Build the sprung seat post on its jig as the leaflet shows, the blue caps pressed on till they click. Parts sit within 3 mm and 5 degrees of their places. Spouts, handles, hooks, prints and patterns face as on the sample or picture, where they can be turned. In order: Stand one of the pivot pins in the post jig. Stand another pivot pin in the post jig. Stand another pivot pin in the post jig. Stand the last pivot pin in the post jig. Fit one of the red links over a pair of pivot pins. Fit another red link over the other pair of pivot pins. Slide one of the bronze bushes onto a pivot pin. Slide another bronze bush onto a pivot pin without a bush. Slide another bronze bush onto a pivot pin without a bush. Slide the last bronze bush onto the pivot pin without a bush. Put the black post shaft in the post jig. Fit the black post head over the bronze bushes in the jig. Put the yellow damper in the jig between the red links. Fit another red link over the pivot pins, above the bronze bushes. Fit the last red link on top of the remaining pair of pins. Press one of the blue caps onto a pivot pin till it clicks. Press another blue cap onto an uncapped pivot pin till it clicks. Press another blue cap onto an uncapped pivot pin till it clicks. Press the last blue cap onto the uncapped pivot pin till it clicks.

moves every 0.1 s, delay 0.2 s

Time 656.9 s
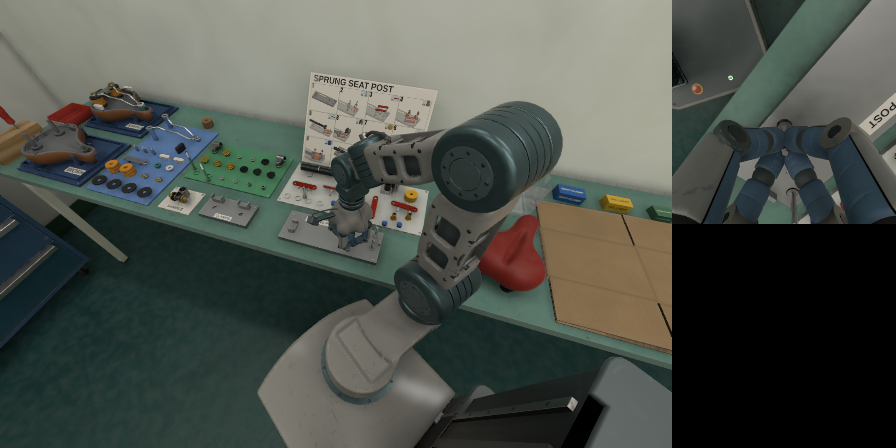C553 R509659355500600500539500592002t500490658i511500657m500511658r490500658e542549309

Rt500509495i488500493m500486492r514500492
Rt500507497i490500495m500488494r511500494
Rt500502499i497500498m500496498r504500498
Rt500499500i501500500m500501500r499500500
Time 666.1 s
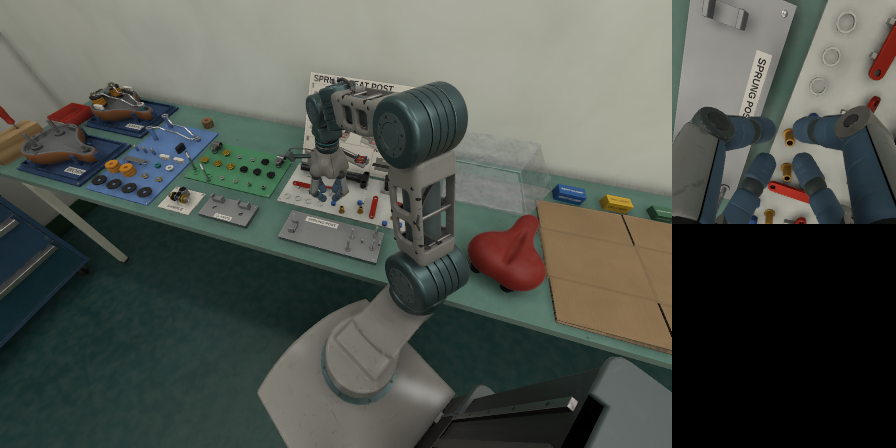C553 R492646395500600499572500569029t500476658i524500657m500524658r476500658e523557339

R469501544501515501500
R473501538501513501500
R480500529501509500500
R488500516501505500500
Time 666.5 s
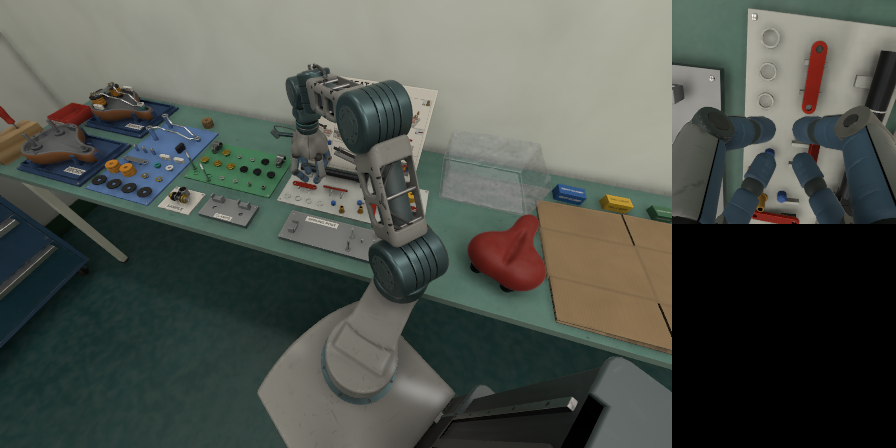C553 R480647412500600499585500553029t500476658i524500657m500524658r476500658e514563351

hold
hold
hold
R500512500
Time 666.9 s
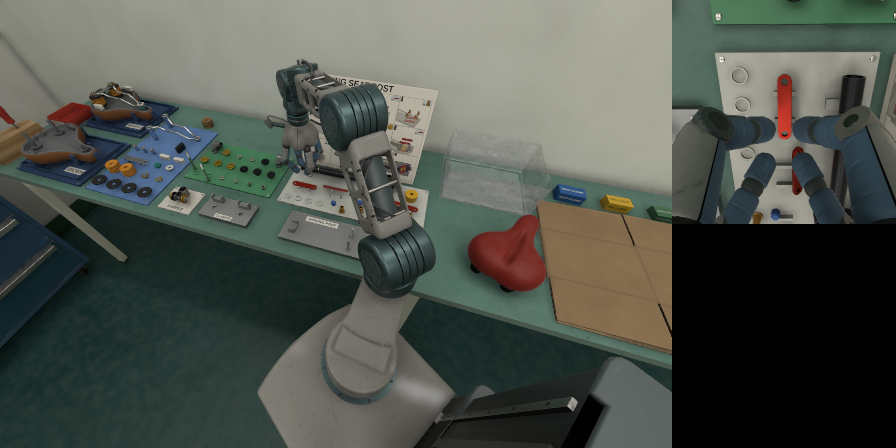C553 R474647420500600499589500545029t500476658i524500657m500524658r476500658e508567358

R501525500
R501533500e500510505
R500535500e499513507
R500528500e499510505
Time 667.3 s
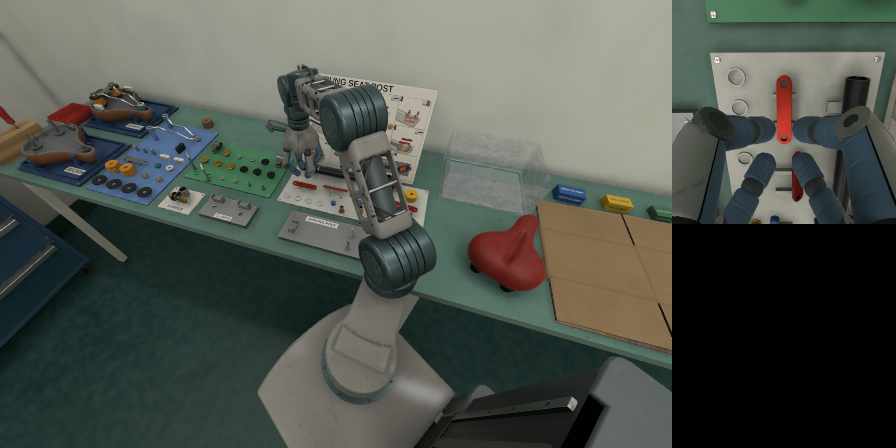C553 R475652420500600500589500545029t500476658i524500657m500524658r476500658e507568359

R500518500e499505503
R500508500e500502501
Re500500500
hold
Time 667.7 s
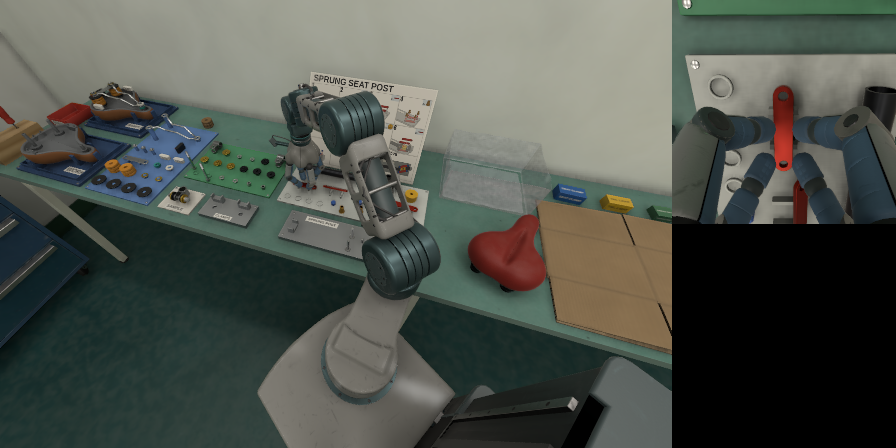C553 R475664420500600500589500545029t500476658i524500657m500524658r476500658e507573361

hold
Rt500505500i496500501m500494500r505500500
hold
Rt500506500i495500500m500494500r505500500
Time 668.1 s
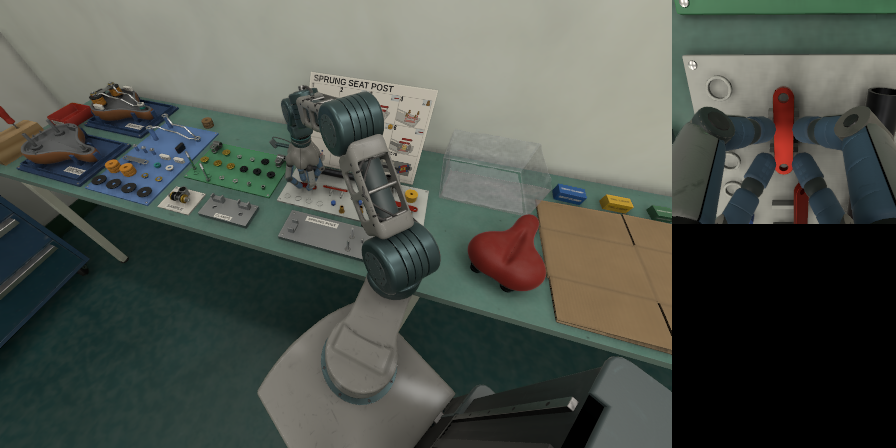C553 R475664420500600500589500545028t500477658i524500657m500524658r476500658e507572361

Rt500506500i494500500m500494500r505500500
Rt500506500i494500500m500494500r505500500
Rt500501500i497500500m500496500r505500500
Rt500505497i493500496m500492496r507500497
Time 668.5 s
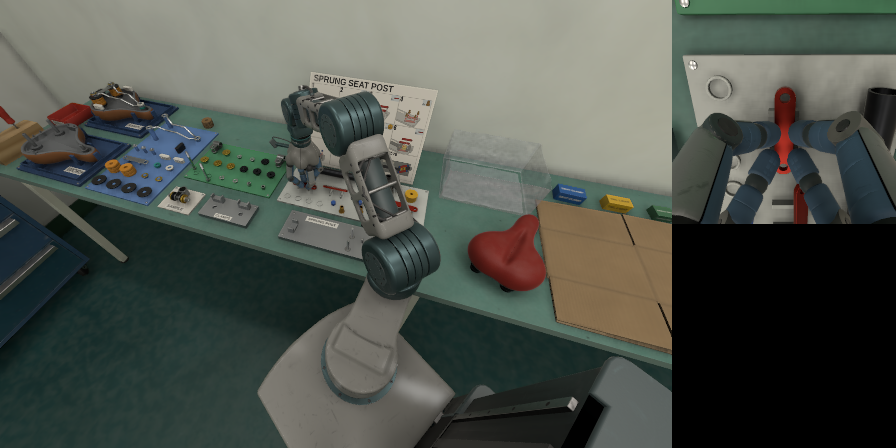C553 R475664420500600500589500546016t500483658i519500658m500518658r482500658e507572361

Rt500510494i486500492m500485491r513500492
Rt500514492i480500488m500480487r519500488
Ri480500489m500480488r519500489
hold
hold
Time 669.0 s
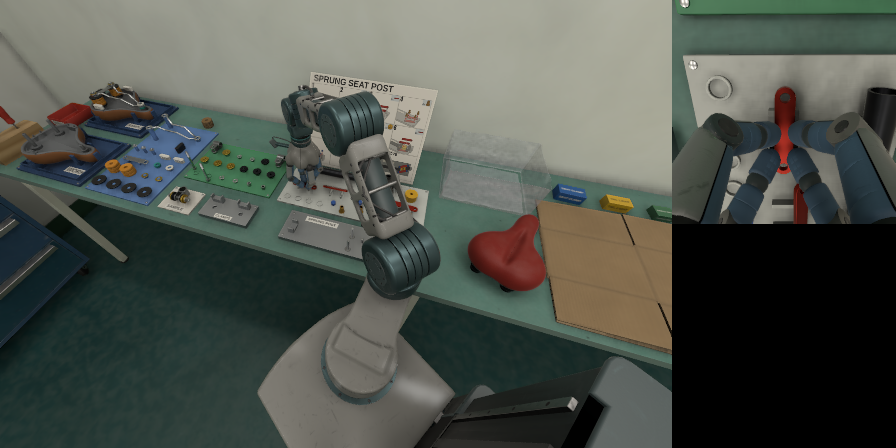C553 R475664420500600500589500546016t500483658i518500658m500517658r482500658e507572361

R503489495500498500500
R507477489500497500500
R516472477500495500500
R524476466500494499500
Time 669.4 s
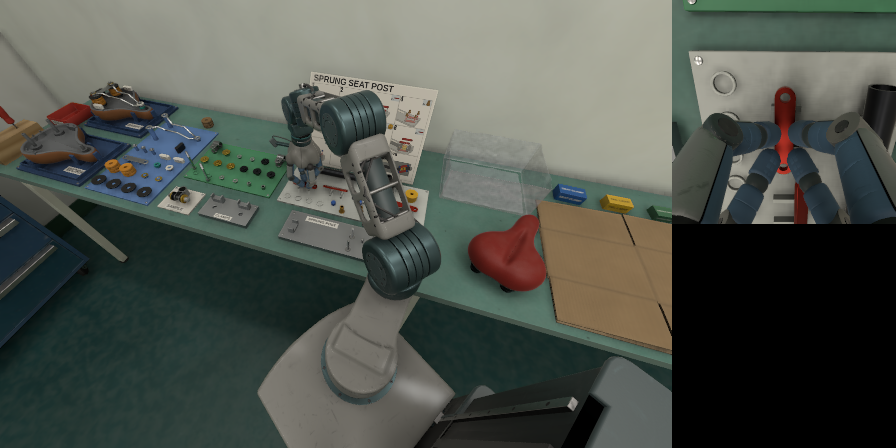C553 R476661418500600500588500547016t500483658i518500658m500517658r482500658e508571360

R529482459500494500500
R530488456499493500500
R531493455499493500500e531484462
R531496455499493500500
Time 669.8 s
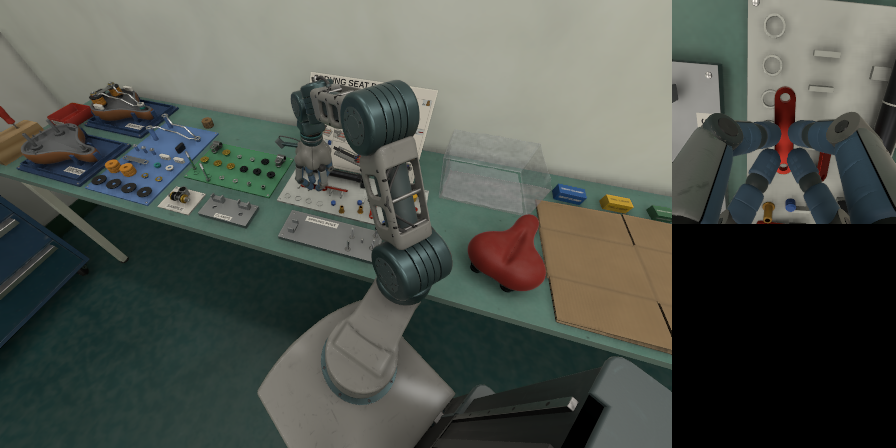C553 R486652404500600501584500554016t500483658i518500658m500517658r482500658e517561347

R532498455499494500500
R531500455499494499500
R531500455499493499500
R532500455499493500500
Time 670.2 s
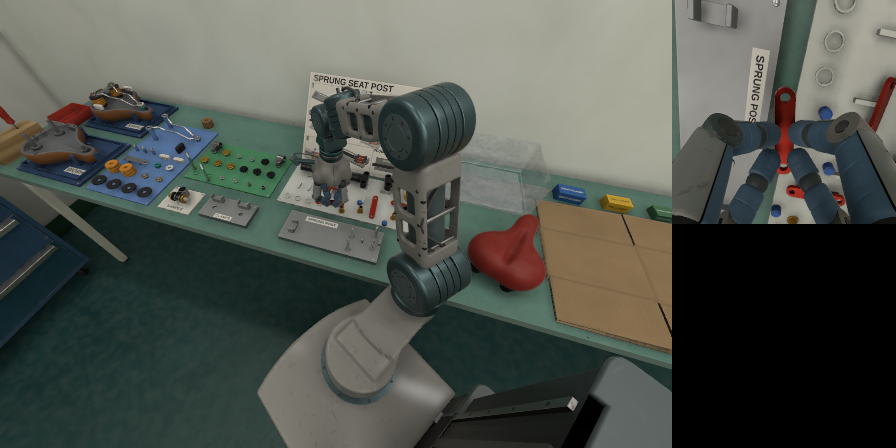C553 R499650385500600501578500562016t500483658i518500658m500517658r482500658e530554330

R532500455499494500500
R530500457499494500500
R525500463499494500500
R520500472499496500500
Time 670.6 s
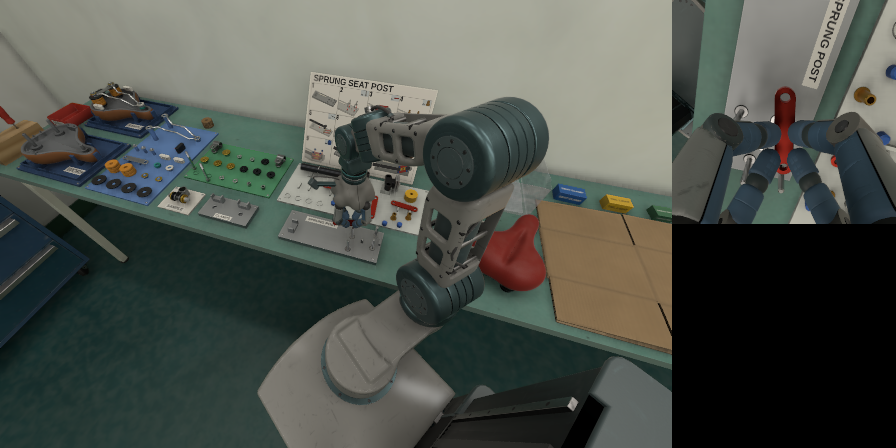C553 R512650366500600501572499570016t500483658i518500658m500517658r482500658e541550313

R511500484
hold
R500500500
hold
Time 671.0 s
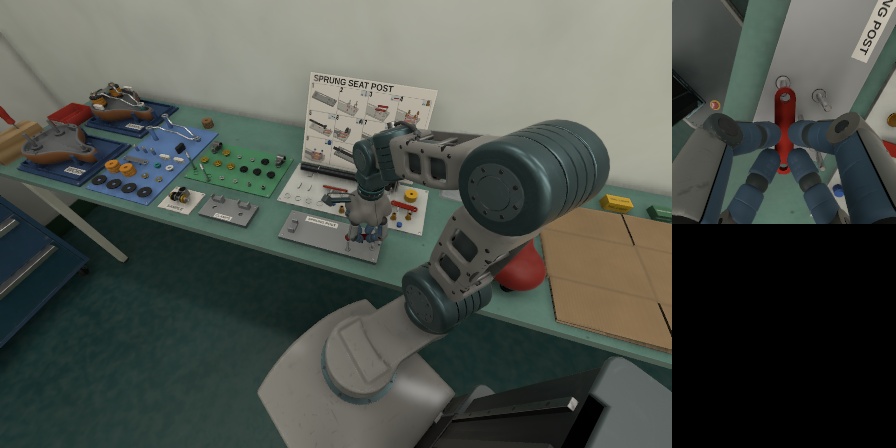C553 R519650356500600500568500573016t500483658i518500658m500517658r482500658e548549300

R500500500500499500500
R500501500500498500500
R500503500500498500500
R500505500
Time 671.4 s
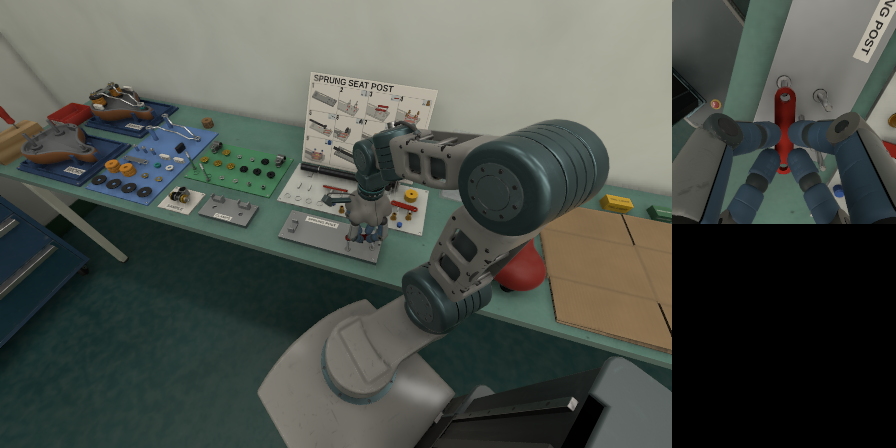C553 R519651356500600500567500574016t500483658i518500658m500517658r482500658e548549300

R500507500
R500510500
R500513500
R500517500
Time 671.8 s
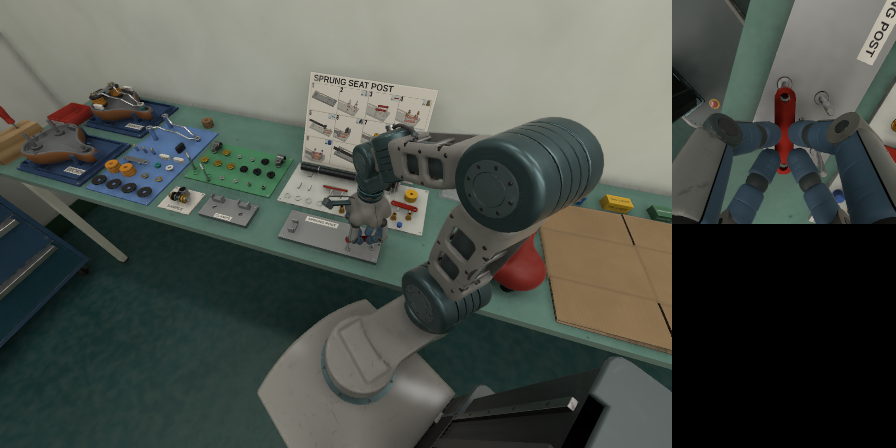C553 R519653356500600500567500575016t500483658i518500658m500517658r482500658e548549301

R500520500
R500519500
R500515500
R500508499500499500500
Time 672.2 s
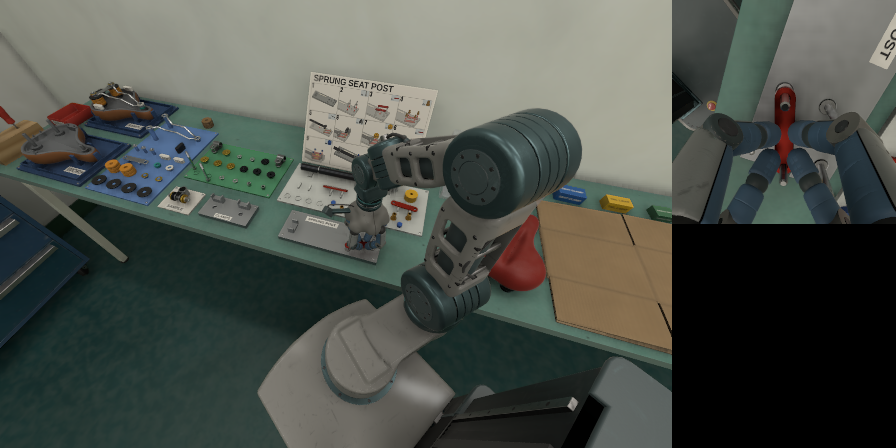C553 R519661356500600500567500574016t500483658i518500658m500517658r482500658e545549306

hold
hold
hold
Ri481500489m500480489
Rt500510495i485500492m500485492r514500492
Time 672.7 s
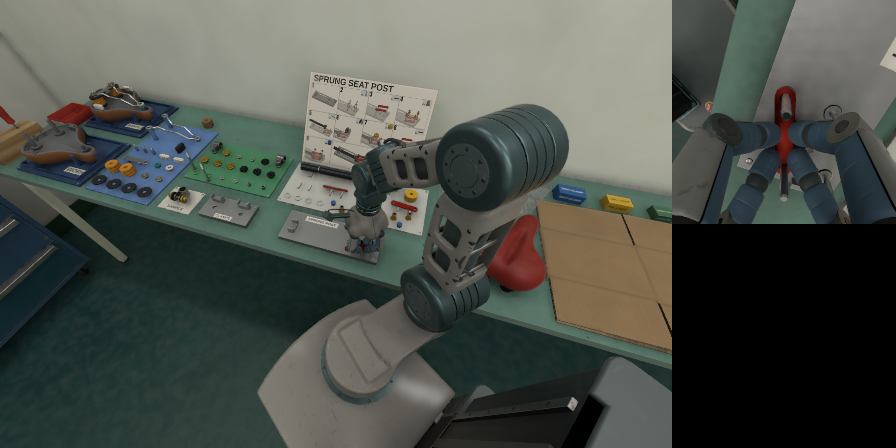C553 R519664356500600500566500575016t500483658i518500658m500517658r482500658e544550309

Rt500503498i494500497m500495497r505500497
Rt500498499i501500499m500501499r499500499
Rt500497499m500502499r498500499
Rt500497500i502500499m500503499r498500500
R500498500500501500500i501500500m500502500
R500488501500503500500
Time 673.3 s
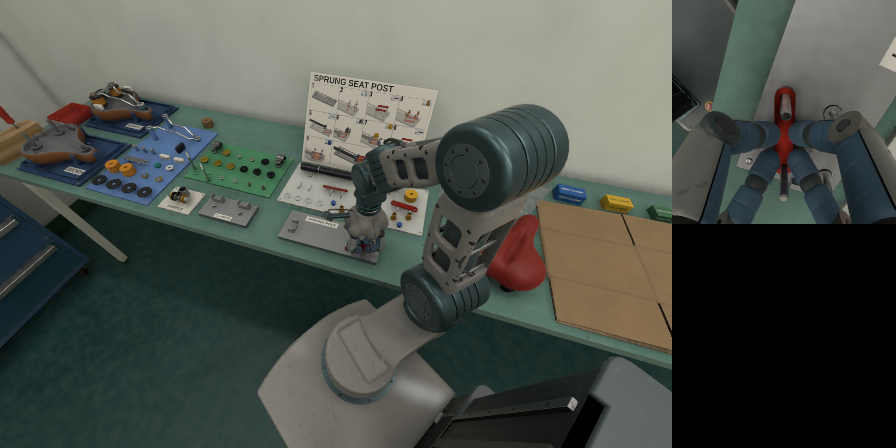C553 R519664356500600500566500575018t500482657i519500657m500518657r481500657e544550309

R501475502500505500500
R505463505500508500500
R510459511500510499500
R520472523500510499500
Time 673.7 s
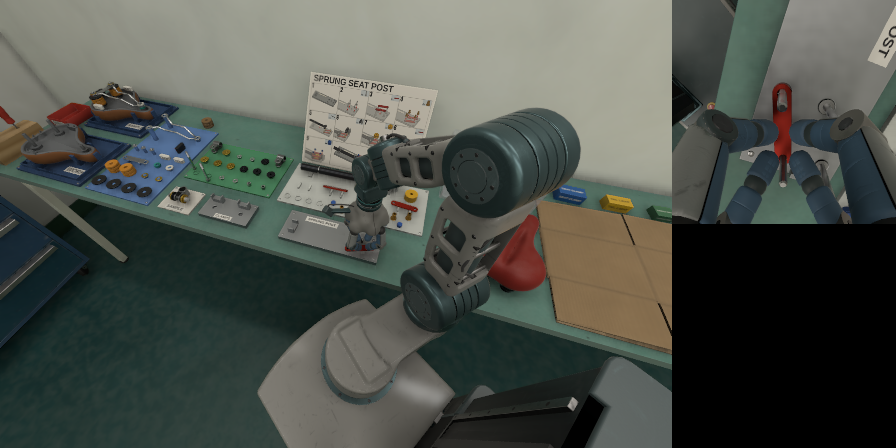C553 R519658356500600500569500572021t500480657i520500657m500520657r480500657e546549305

R528488534499510500500
R533498539499511500500e499504526
R534500540500511500500
R535500538501511499500
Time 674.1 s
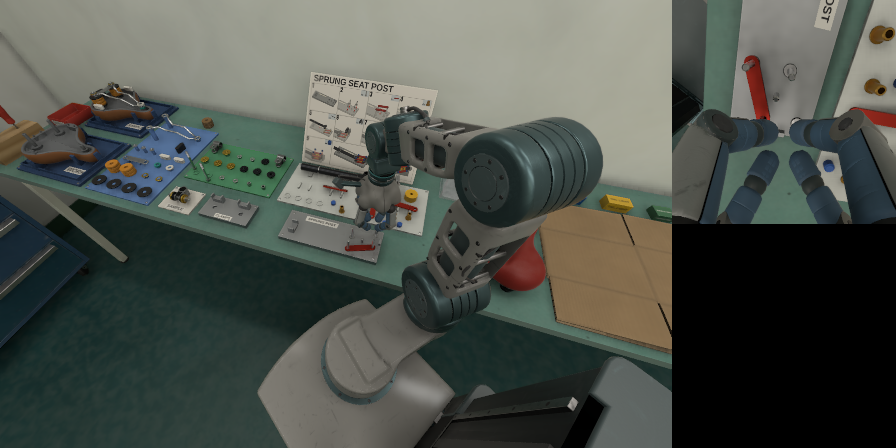C553 R527646365500600500579500562022t500480657i520500657m500520657r480500657e547549304

R533501541501510499500
R533501540501510499500
R533500538501510500500
R528500533501509500500
